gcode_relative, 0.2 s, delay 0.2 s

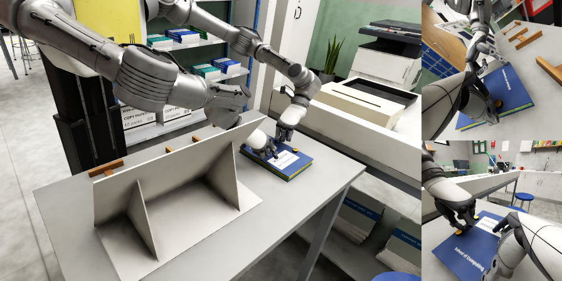R 565 208 38, -1 53 -85, 100 -1 -2, 74, tips 8 -12 132, 17 108 136, 7 47 81, -11 43 72. L 600 308 31, 0 -4 -100, 2 100 -4, 0, tips 19 -43 119, 20 -53 121, 7 -48 68, -11 -47 60. Base. Camera 832 -529 565, -46 70 -55, 82 57 4

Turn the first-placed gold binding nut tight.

T1 G91 G1 X-0.3 Y0.2 Z0.2 A0.0 B0.0 C0.0 S58.4
T1 M100 (index) -1.4 0.1 -0.1
T2 G91 G1 X0.0 Y0.0 Z0.0 A0.0 B0.0 C0.0 S17.9
T2 M100 (thumb) -2.1 10.6 1.6
T2 M100 (index) -1.5 -12.6 2.6
T2 M100 (middle) 0.0 1.4 3.5
T2 M100 (ring) 0.1 2.9 4.2
